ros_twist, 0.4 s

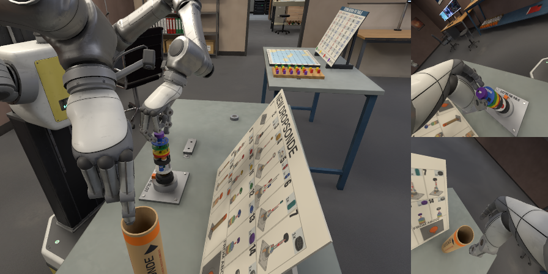R 711 -384 312, 0 0 -100, 70 -71 0, 48, tips 11 7 134, 16 95 135, 7 47 80, -11 43 71. L 541 -77 208, 0 1 -100, 29 96 1, 33, tips 15 -26 134, 25 -75 135, 7 -75 135, -11 -43 71. Base. Camera 933 -574 566, -38 77 -52, 90 43 -1

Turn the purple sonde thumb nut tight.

right_twist: {linear: {x: 0.000, y: -0.001, z: -0.001}, angular: {x: 0.00, y: 0.00, z: 0.00}}
right_gripper: {position: 0.048}
right_thumb: {thumb_x: 0.000, thumb_y: 0.000, thumb_z: 0.000}
right_index: {index_x: 0.000, index_y: 0.000, index_z: 0.000}
right_middle: {middle_x: 0.000, middle_y: 0.000, middle_z: 0.000}
right_ring: {ring_x: 0.000, ring_y: 0.000, ring_z: 0.000}
left_twist: {linear: {x: -0.002, y: 0.002, z: 0.002}, angular: {x: 0.00, y: -0.01, z: 0.46}}
left_gripper: {position: 0.022}
left_thumb: {thumb_x: 0.001, thumb_y: -0.005, thumb_z: 0.000}
left_index: {index_x: 0.000, index_y: 0.010, index_z: 0.000}
left_middle: {middle_x: 0.000, middle_y: 0.008, middle_z: 0.000}
left_ring: {ring_x: 0.000, ring_y: 0.000, ring_z: 0.000}
cmd_vel: {linear: {x: 0.000, y: 0.000}, angular: {z: 0.000}}
